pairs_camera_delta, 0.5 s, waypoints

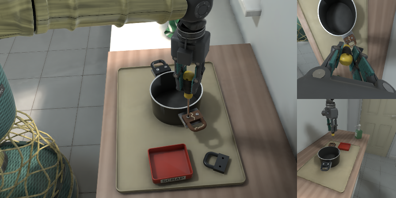R 105 -47 858, 6 69 72, 92 25 -31, 27. Camera 836, -5 -68 -73

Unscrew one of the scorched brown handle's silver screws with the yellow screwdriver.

position x=+3 y=+2 z=+1 rotation rx=-3.3 ry=-44.4 rz=-46.8 grip=-9
